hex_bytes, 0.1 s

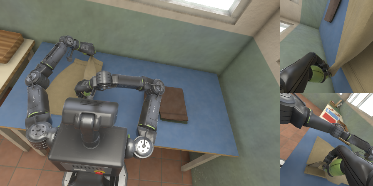R -156 786 485, 0 100 0, -96 0 28, 0, tips 14 41 124, 19 57 125, 6 55 126, -13 50 121, -28 52 109. L -192 875 909, 8 85 52, -100 8 3, 0, tips 17 -38 125, 22 -54 127, 3 -50 127, -12 -47 122, -28 -49 109. Base. Camera 983, 15 81 57, 98 -18 0

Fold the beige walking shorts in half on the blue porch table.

7F67C5800800800800FFF8008008008008008008008008008008008008008008008027C3809800800800FFF80080080080080080080080080080080080080080080080083D800
